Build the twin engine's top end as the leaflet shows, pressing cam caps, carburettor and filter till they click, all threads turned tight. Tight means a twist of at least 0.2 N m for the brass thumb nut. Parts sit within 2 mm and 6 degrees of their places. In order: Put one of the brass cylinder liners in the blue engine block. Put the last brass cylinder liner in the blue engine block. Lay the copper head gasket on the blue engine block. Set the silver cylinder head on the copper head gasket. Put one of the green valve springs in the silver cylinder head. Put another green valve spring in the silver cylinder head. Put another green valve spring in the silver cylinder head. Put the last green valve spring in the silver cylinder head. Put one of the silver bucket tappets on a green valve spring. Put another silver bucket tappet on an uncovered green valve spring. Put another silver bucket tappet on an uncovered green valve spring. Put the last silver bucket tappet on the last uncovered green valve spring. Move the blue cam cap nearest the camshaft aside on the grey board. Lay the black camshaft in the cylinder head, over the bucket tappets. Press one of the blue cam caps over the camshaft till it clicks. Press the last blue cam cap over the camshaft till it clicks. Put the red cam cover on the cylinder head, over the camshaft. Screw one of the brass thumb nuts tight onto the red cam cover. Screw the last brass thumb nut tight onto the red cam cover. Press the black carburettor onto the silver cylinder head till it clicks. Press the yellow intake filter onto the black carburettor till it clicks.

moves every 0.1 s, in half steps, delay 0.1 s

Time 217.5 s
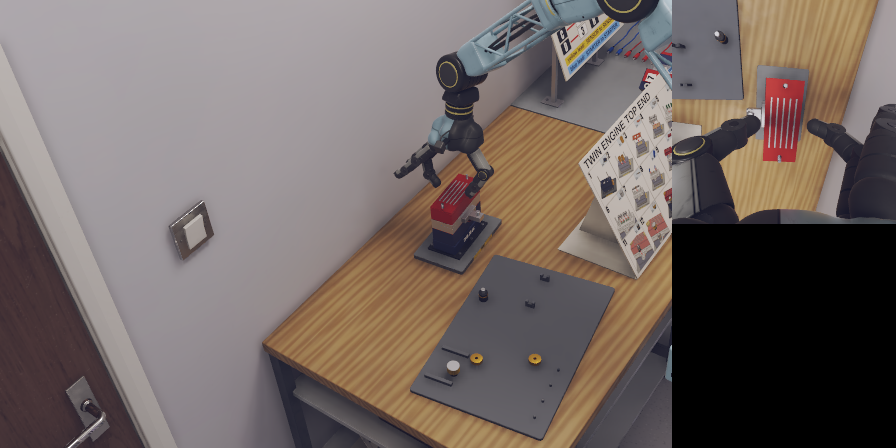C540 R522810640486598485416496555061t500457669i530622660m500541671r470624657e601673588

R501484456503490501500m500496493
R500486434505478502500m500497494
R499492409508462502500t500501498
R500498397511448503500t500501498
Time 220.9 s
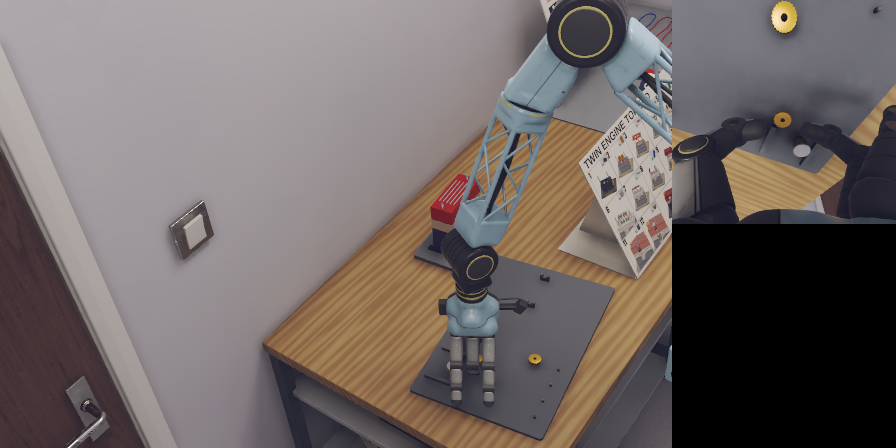C540 R522844545500600500483500401040t500467658i530625657m500530660r470625657e572672557

R500520500t500505500m500495500
R502514499m500495500
R500508500t500504499m500495500
Rt500504499m500495500
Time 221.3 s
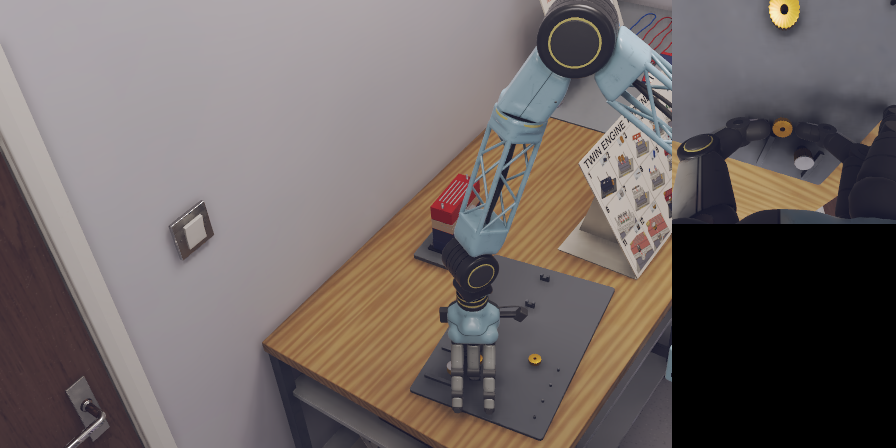C540 R522849545500600500483500401029t500471659i530625657m500524660r470625657e569675556

Rm500495500
Rt500504500m500495500
Rt500504500m500499500
Rt500501499i500499501m500497498r500498501
Rt500502498i500494505m500493496r500495504
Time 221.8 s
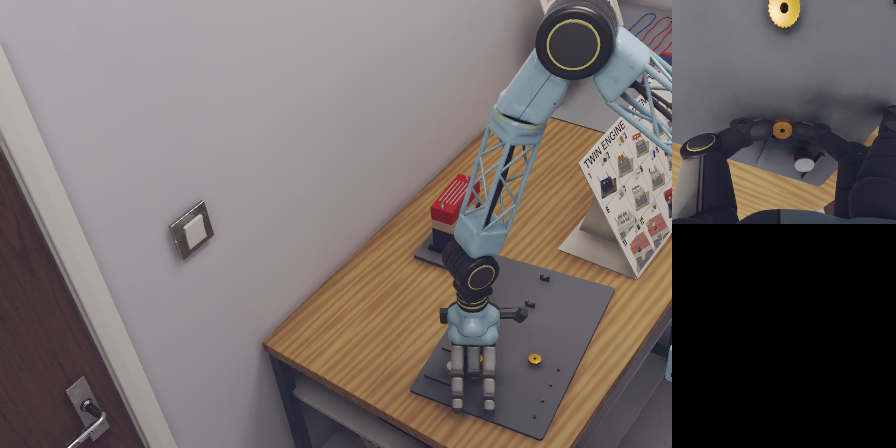C540 R522850545500600500483500401020t500475659i530625657m500519661r470625657e569675556

Rt500504497i500493506m500490495r500493506
R500496500i500492506r500492506
R500486500t500506497i500492506m500490496r500492506
R502478503i500492506r500492506
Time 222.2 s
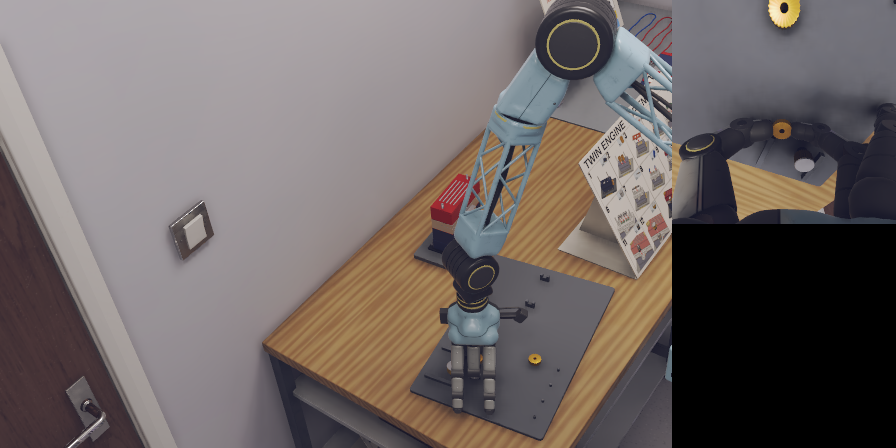C540 R522850545500600500483500401019t500475657i530619662m500517659r470618662e569675556

R500476509t500506498i500492505r500492505
R499468526500494500500i500492505r500492505
R495454556500484500500i500492505r500492505
R493442582500472500500i500492505r500492505
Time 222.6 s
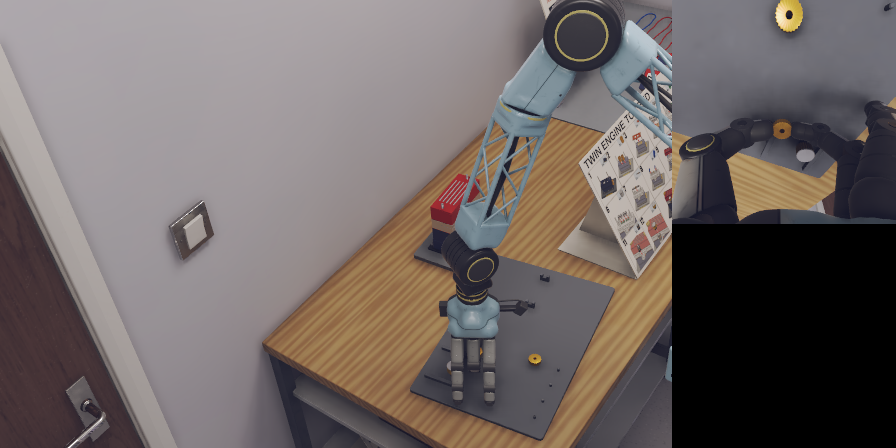C540 R522845547500600500484500401018t500476657i530608669m500517660r470608669e573672558

R493440593498462501500i500492505r500492505
R492444596498458501500i500493503r500493504
R492442605500454500500
R492440612500450500500
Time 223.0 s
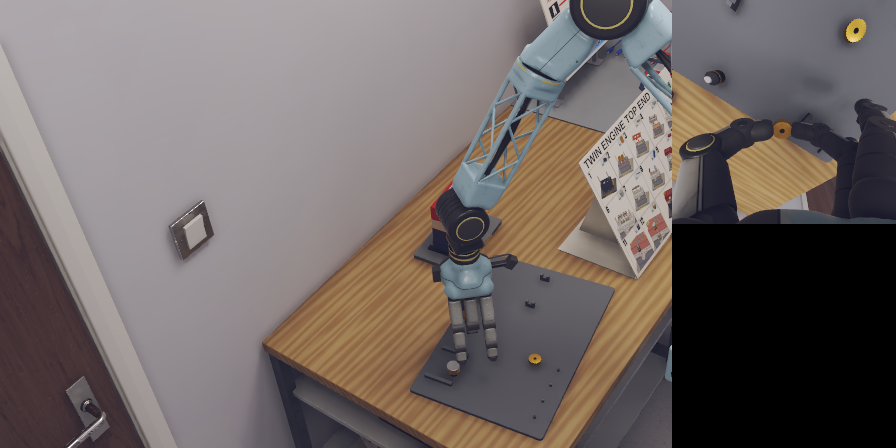C540 R520833565500600500508500400018t500476657i530599675m500517660r470599675e587670572

R489440620500446500500i500498501r500499500
R491440627500444500500
R489440632500444500500
R490442634500444500500r500498500
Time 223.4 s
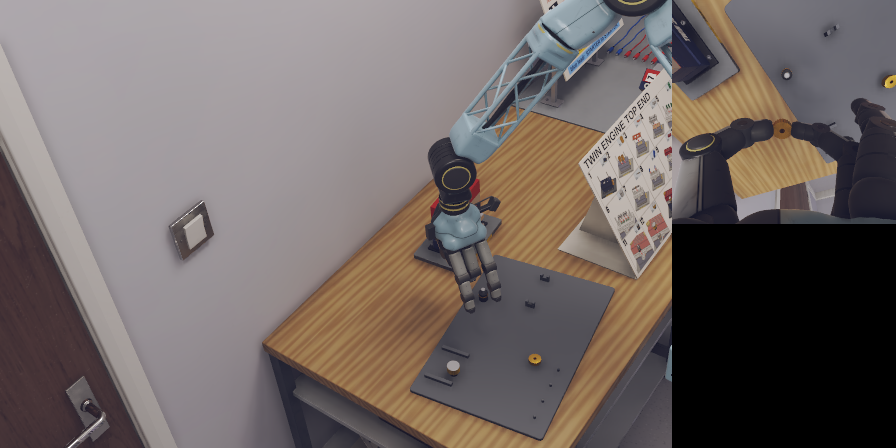C540 R519821588500600500544500410018t500476657i530595676m500517660r470596676e602671587

R488446635500442500500
R488450635500442500500
R489462616503454501500
R492476592503468501500
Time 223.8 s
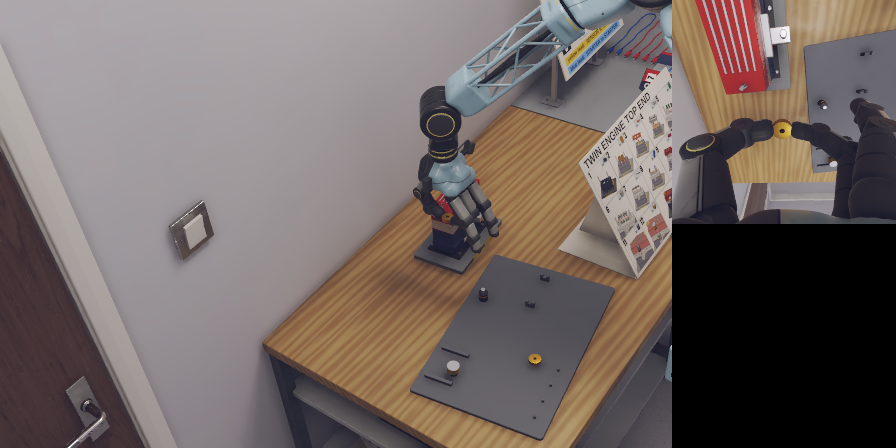C540 R517809615500600499576499435018t500476657i530595676m500517660r470594676e613678599

R494492554502484499500
R495502528500494500500
R499506510
hold
